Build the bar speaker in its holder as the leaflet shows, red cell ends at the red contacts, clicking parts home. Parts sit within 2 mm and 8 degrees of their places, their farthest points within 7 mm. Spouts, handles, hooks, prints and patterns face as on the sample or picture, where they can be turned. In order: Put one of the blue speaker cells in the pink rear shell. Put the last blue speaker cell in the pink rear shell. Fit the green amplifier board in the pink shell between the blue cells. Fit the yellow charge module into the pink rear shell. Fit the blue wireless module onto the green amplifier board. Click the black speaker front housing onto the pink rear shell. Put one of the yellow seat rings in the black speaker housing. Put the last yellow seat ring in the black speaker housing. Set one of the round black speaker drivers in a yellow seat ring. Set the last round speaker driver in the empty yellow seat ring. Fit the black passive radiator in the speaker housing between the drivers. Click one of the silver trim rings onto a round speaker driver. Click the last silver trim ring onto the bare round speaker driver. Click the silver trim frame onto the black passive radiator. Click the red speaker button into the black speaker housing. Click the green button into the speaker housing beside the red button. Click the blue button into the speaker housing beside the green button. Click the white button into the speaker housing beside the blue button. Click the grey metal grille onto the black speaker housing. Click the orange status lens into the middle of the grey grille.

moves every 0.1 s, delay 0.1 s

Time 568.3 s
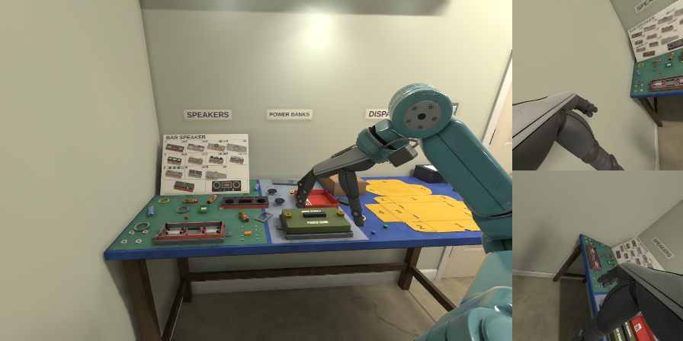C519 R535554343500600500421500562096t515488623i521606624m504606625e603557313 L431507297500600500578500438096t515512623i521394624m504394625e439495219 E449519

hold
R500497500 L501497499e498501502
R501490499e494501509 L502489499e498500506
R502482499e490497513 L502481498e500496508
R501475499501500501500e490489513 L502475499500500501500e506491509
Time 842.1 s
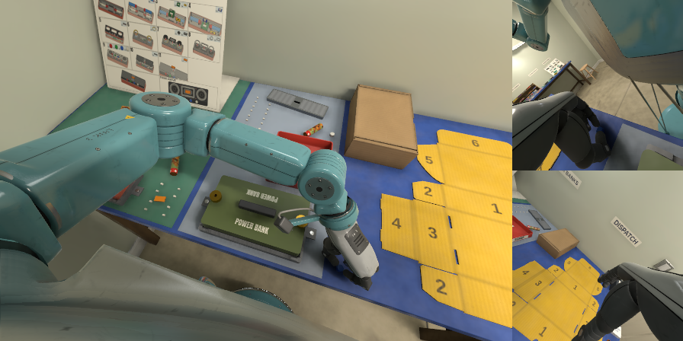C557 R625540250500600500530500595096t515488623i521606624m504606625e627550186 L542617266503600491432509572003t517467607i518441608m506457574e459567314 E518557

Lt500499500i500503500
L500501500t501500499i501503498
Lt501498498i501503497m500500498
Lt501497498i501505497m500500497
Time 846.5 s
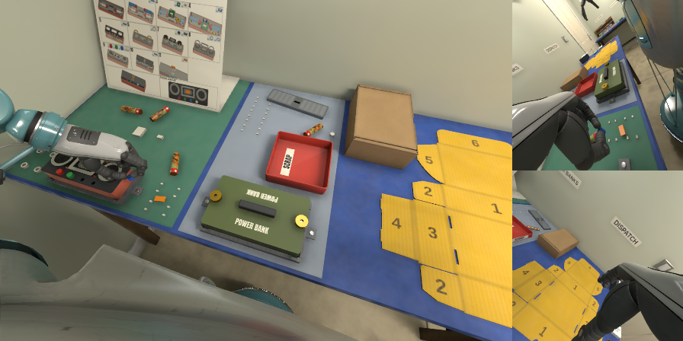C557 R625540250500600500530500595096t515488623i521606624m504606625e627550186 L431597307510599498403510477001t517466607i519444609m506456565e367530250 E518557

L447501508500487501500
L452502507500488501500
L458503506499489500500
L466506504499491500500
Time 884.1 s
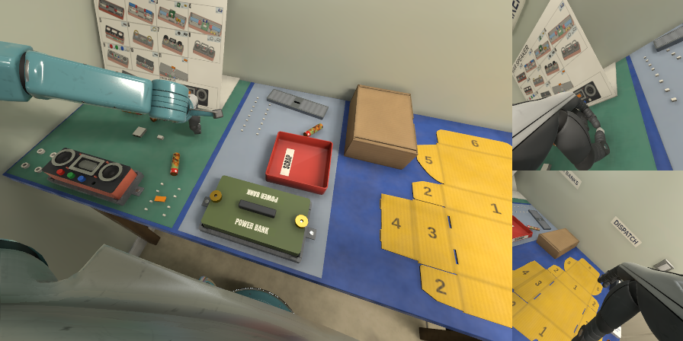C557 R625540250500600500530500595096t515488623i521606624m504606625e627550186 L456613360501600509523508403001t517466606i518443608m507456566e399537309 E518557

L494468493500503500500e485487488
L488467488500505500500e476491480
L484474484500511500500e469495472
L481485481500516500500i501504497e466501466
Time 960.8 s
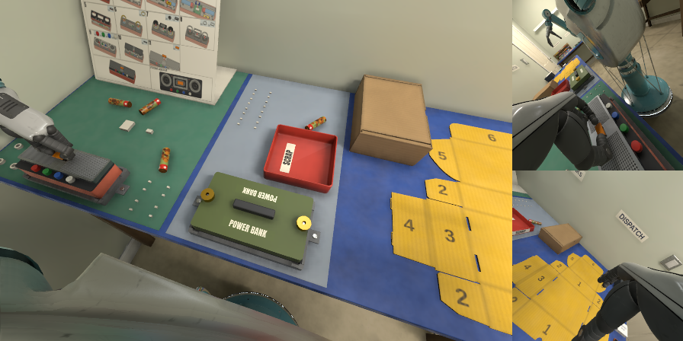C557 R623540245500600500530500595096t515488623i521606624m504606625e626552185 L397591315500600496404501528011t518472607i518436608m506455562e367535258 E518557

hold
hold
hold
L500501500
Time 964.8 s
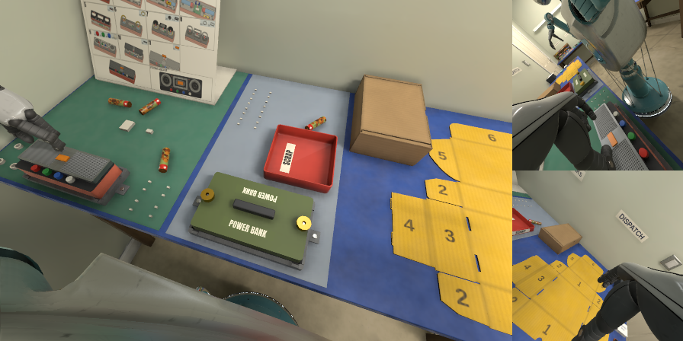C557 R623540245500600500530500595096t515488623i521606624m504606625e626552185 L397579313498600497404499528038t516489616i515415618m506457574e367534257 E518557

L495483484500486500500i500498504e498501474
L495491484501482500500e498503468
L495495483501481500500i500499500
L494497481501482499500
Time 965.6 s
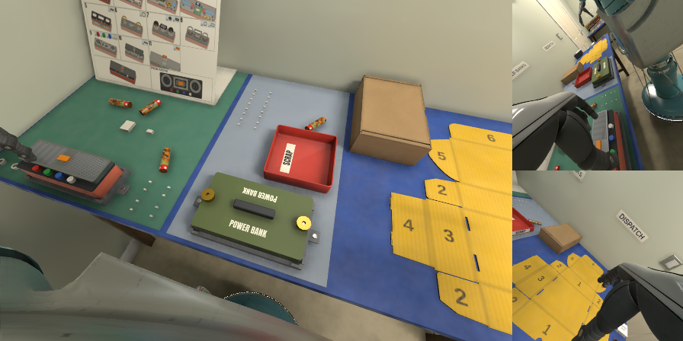C557 R623540246500600500530500595096t515488623i521606624m504606625e626552185 L392573298499600499402499480047t515495623i515411624m506457574e368534230 E518557

L494500483500485500500
L495500485500487500500
L496500487501489500500
L497500490501492500500
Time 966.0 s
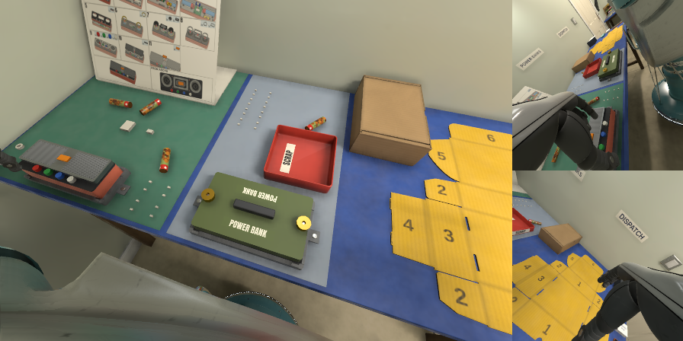C557 R623540246500600500530500595096t515488623i521606624m504606625e626552185 L390572291500600499409499459047t515496623i515411624m506457574e372534217 E518557

L498500494500494499500
L499500496
L499500498500499500500
hold
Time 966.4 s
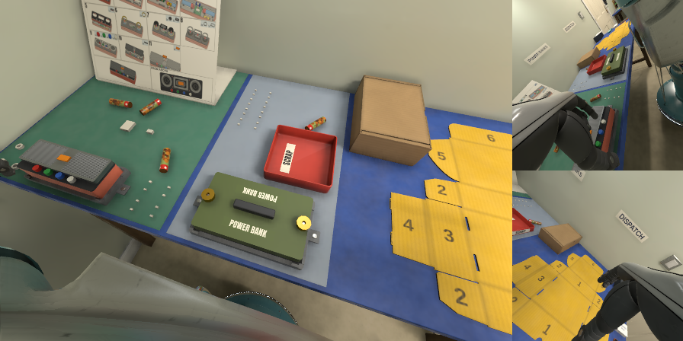C557 R623540246500600500530500595096t515488623i521606624m504606625e626552185 L389572289500600500412500453047t515496623i515411624m506457574e374535211 E518557

hold
hold
hold
hold
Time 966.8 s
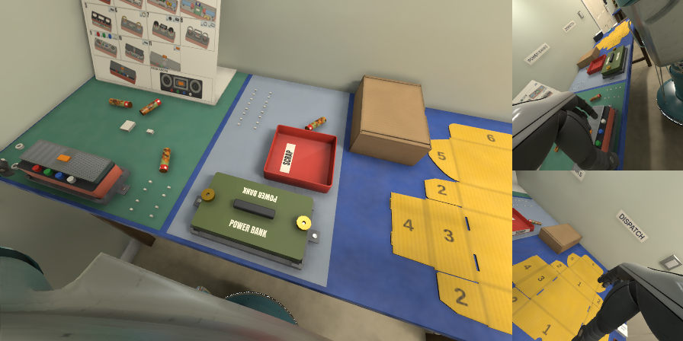C557 R623540246500600500530500595096t515488623i521606624m504606625e626552185 L389572289500600500412500453047t515496623i515411624m506457574e374535211 E518557

hold
hold
hold
hold
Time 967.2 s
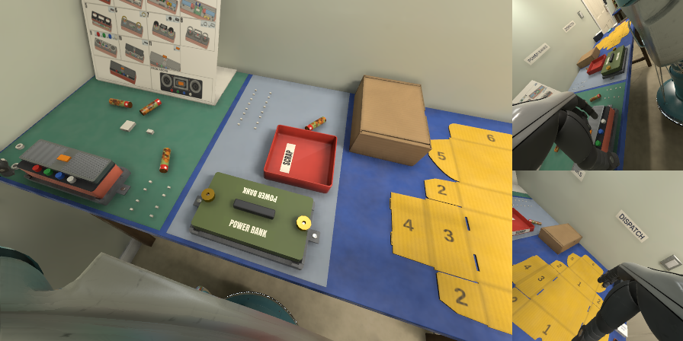C557 R623540246500600500530500595096t515488623i521606624m504606625e626552185 L389572289500600500412500453047t515496623i515411624m506457574e374535211 E518557

done
